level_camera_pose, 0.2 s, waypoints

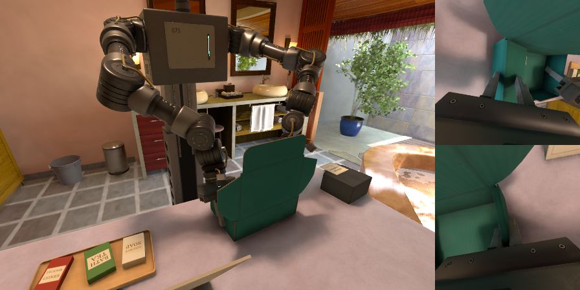R 16 431 442, 20 89 -40, -89 0 -46, 9. L 204 377 559, -26 85 -45, -86 -41 -29, 34. Base. Camera 455, 0 39 92, 100 1 0
R504608361520589460411500454009 L551594390474585455414459471034 B500500500

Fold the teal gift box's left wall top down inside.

R504609361521589459411500454006 L552599388493589455410475465027
